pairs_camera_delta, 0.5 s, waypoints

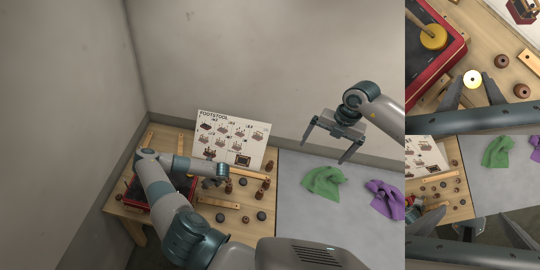R 433 59 829, -3 65 76, 82 45 -35, 128. L 28 272 1262, -23 41 88, 78 -47 42, 47. Base. Camera 1176, 3 -64 -76

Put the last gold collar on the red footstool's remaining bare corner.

R: position x=+0 y=+0 z=+0 | L: position x=-26 y=-128 z=-156 rotation rx=+0.4 ry=+0.3 rz=+0.5 grip=-10 | base forward=+0 left=+0 turn_left=+0.0
